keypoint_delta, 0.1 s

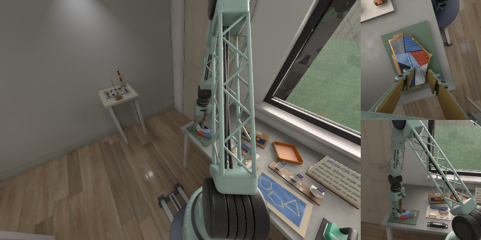R 164 757 730, 0 100 0, -98 0 -18, 48. Base. Camera 808, 0 68 73, 100 0 0

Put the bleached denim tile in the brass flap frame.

R501478496539500509461500495 B500500500
